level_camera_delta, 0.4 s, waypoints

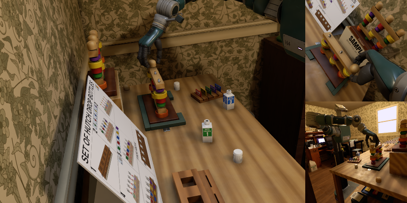R -40 392 1114, 0 100 0, -84 0 -55, 40, tips 15 19 125, 23 74 126, 7 74 125, -10 40 66, -22 39 59. Base. Camera 572, -5 45 89, 100 10 0

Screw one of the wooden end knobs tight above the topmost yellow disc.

R498500500500426500499t500499500m500500500r500500500l500500500
